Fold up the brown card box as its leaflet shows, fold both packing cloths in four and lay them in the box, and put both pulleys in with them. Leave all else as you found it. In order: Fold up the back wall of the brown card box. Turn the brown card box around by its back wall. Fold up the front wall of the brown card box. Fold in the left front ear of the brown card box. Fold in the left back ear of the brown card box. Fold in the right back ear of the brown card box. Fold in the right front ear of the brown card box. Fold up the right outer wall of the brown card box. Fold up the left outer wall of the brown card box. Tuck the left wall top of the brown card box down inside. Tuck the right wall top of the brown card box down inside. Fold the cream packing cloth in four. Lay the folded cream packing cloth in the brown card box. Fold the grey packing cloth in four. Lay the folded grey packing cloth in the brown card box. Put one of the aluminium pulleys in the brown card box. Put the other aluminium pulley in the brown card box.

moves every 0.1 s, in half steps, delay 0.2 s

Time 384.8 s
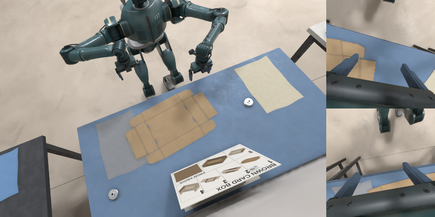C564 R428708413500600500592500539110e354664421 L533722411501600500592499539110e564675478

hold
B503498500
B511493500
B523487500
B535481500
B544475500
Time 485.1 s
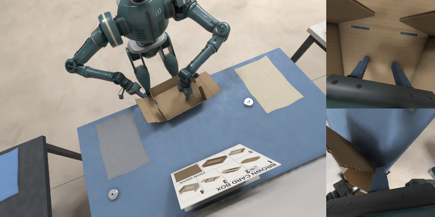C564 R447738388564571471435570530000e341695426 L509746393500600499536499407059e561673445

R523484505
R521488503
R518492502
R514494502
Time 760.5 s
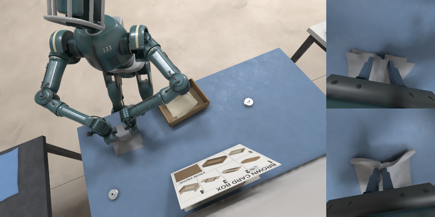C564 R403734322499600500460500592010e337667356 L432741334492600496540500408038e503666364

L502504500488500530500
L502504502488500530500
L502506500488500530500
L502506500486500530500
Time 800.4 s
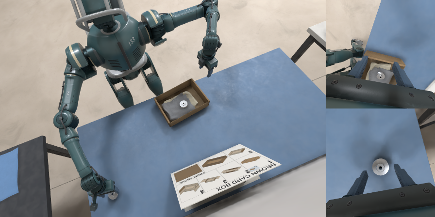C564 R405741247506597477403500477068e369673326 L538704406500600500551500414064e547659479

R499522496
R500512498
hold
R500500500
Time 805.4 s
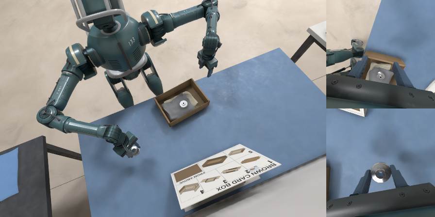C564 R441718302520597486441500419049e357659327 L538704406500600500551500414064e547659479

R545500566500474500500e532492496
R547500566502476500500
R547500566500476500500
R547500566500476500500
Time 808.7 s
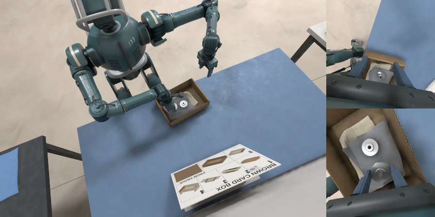C564 R490734367524597506523500403049e409669336 L538704406500600500551500414064e547659479

R500528500
R500524500
R500520500
R500516500
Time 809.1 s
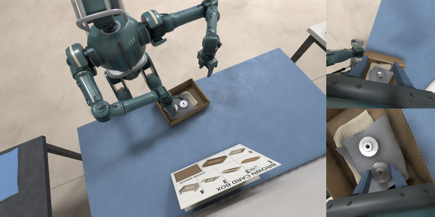C564 R490740367524597506523500403049e409672336 L538704406500600500551500414064e547659479

hold
R500502500
hold
hold
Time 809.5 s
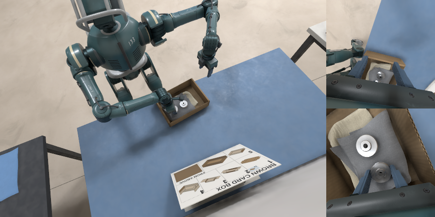C564 R491743367524597506523500403049e409673336 L538704406500600500551500414064e547659479

R500500500500498500516
hold
R500500500500500500500
hold
hold
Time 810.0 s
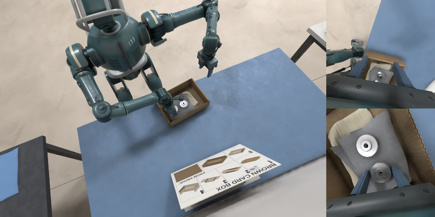C564 R491743367524597506524500403065e409673336 L538704406500600500551500414064e547659479

hold
R498492498
R498480498
R498460498
R494444499
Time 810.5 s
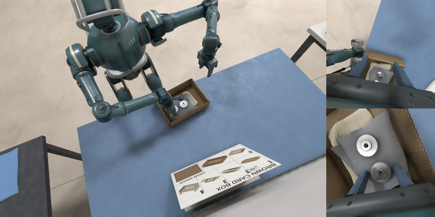C564 R490741367524597506524500403065e409672336 L538704406500600500551500414064e547659479

R492428497
R490416497
R485414494500504502500
R479422491500510502500
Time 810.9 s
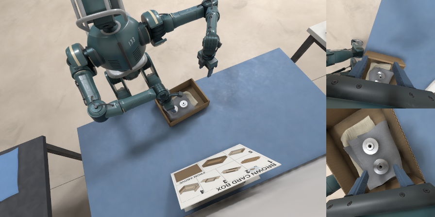C564 R489727366524597506524500403065e407665334 L538704406500600500551500414064e547659479

R468440486501518504500
R457452482503526506500
R446460477503530506500
R438466472501530506500
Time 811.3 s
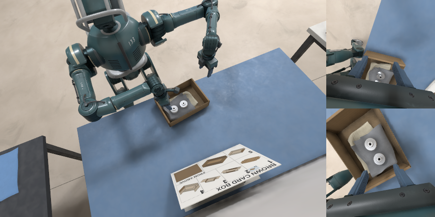C564 R482713363522597503511501401065e401657332 L538704406500600500551500414064e547659479

R427468470501530506500
R421470466501530506500e427472484
R416476463501526506500
R414480463501524506500
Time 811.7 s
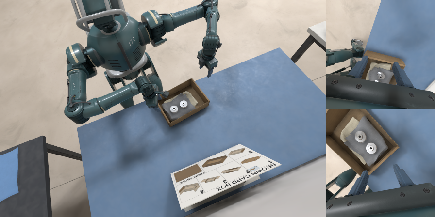C564 R465705356518598499487501401065e388651328 L538704406500600500551500414064e547659479

R414484463503524506500
R415486465503522506500
R412488463501520506500
R412490463501520506500
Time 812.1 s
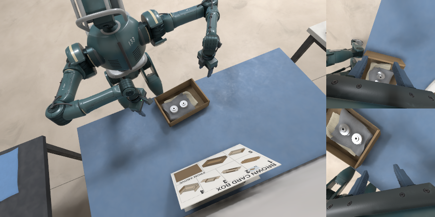C564 R449702349515599498472502404065e370649327 L538704406500600500551500414064e547659480

R414492463501520506500
R412494463501518504500e410500520
R410494464501518504500e409500527
R410496464501518504500e414502532
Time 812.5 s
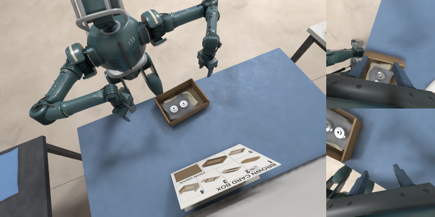C564 R431700342512599496459501409065e351650329 L538704406500600500551500414064e547659480

R418498465501516504500e426508532
R427498470501514504500
R440498474501510504500
R453500480500508502500
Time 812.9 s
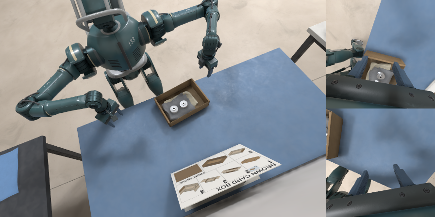C564 R412700334508600496447501415065e334651336 L538704406500600500551500414064e547659480

R470500488
hold
hold
R502500500
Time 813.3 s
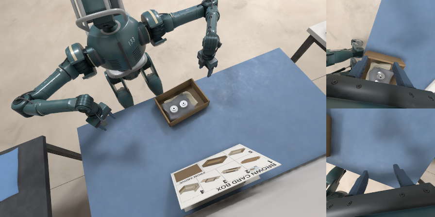C564 R406699332508600496445501416065e328653340 L538704406500600500551500414064e547659480

hold
hold
hold
hold
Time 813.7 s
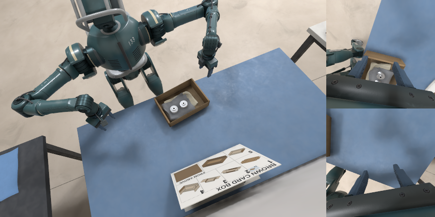C564 R407699332508600495445500416065e328653340 L538704406500600500551500414064e547659479

hold
hold
hold
hold
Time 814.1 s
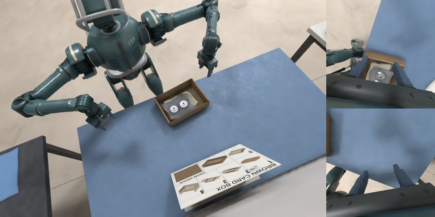C564 R407699332508600495445500416065e328653339 L538704406500600500551500414064e547659479

done
